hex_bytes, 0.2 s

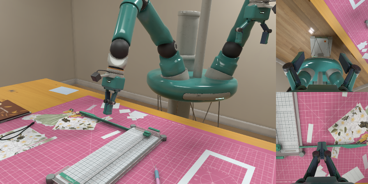R -101 314 735, -16 96 -23, -83 0 56, 0. L 430 56 822, 0 100 0, -98 0 -18, 96. Camera 385, 1 31 95, 100 -4 0

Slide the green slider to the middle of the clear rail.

7C05C07DC803851801FF6800800800800800800000
